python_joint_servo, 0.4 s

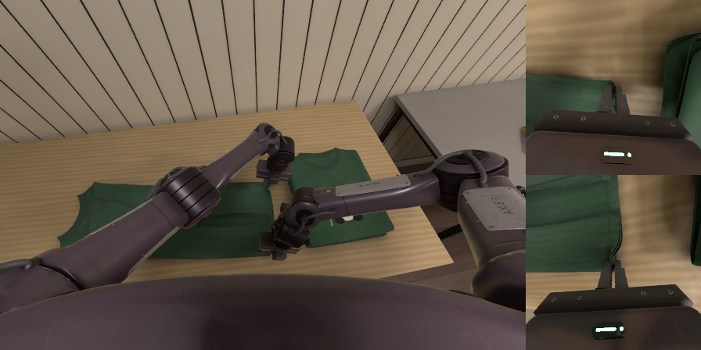R joints 63 28 -113 107 -47 -29 -22, 289 -26 15, 0 21 -98, 0 -98 -21, 5. L joints 51 -15 -48 23 -57 -68 -86, 530 -17 16, 1 22 -98, -1 -98 -22, 6. Torso joints 838. Base. Head 0 58. Camera 124 -2 734, 53 0 -85, 0 -100 0
right.servo_j([1.103, 0.497, -1.975, 1.869, -0.828, -0.508, -0.383])
right.gripper.move(0.005)
left.servo_j([0.889, -0.255, -0.830, 0.403, -0.994, -1.195, -1.504])
left.gripper.move(0.006)
torso.move(0.838)
base.move(0.000, 0.000, 0.000)
head.move(-0.003, 1.012)

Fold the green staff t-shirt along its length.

right.servo_j([1.097, 0.498, -1.976, 1.863, -0.808, -0.504, -0.398])
right.gripper.move(0.007)
left.servo_j([0.889, -0.253, -0.833, 0.399, -0.998, -1.202, -1.501])
left.gripper.move(0.007)
head.move(-0.005, 1.011)
